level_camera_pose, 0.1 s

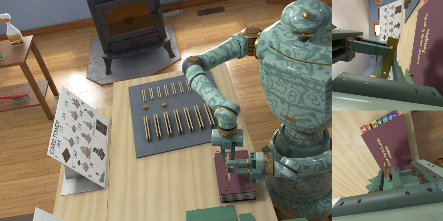R 56 1110 902, -5 98 -17, 99 3 -15, 22. L 59 1118 866, -99 -2 15, -5 98 -20, 25. Base. Camera 1257, -11 67 73, 99 16 0
R514777475495598483599503485022 L515780466401498515495598480025 B500500500

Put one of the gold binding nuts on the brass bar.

R514775476 L515779467401498515495598480000
